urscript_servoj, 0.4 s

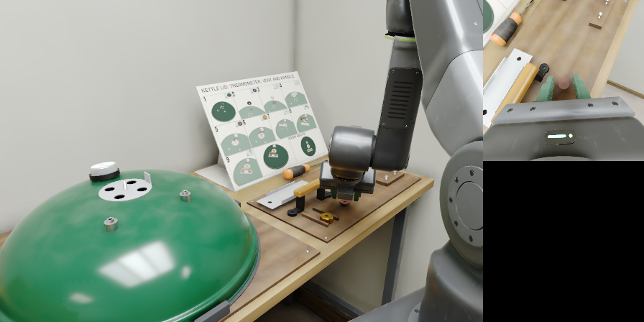R joints 24 52 121 -158 36 -4, 491 -182 30, 48 -46 -74, -69 -72 0, 38. Torso joints 439. Camera -78 359 410, 84 -40 -36, -44 -90 -2
servoj([0.4218, 0.9088, 2.1136, -2.7489, 0.6223, -0.0655])
rq_move(166)
set_torso([0.439])

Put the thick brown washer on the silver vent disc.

servoj([0.4218, 0.9313, 2.1086, -2.7587, 0.6387, -0.0544])
